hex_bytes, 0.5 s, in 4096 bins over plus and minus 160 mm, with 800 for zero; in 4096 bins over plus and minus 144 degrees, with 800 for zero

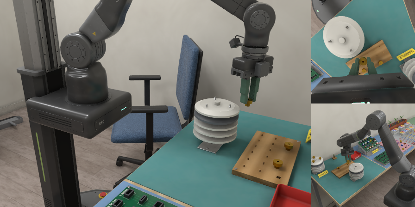R 268 313 783, 0 100 -1, 88 0 48, 22. Base. Camera 480, 0 39 92, 100 0 0

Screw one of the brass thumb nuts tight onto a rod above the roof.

C9369C6EE800800655FFF800800800
